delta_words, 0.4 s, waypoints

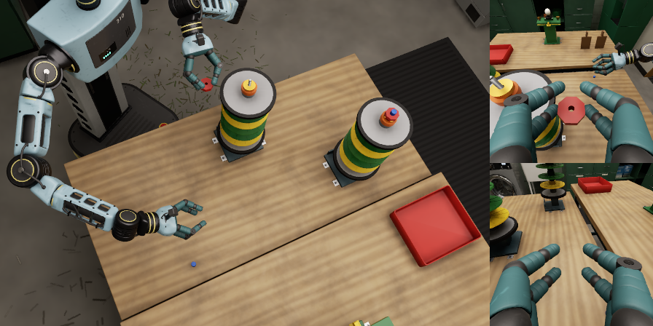R -28 1386 360, 87 44 22, 25 0 -97, 29, tips 19 -22 131, 19 23 131, -19 22 131, -19 -22 131. L -11 1164 692, 30 50 -81, -94 0 -35, 18, tips 19 18 129, 19 -16 129, -19 -24 131, -19 24 131. Base. Camera 1589, 8 93 36, 100 -8 0

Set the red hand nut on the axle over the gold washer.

R left 32 down 122 near 94 cw 25 open 1t500500500i500500500m500501500r500500500 L right 99 up 47 away 37 ccw 16 close 1t500500500i500500500m500509498r500491498 B500500500
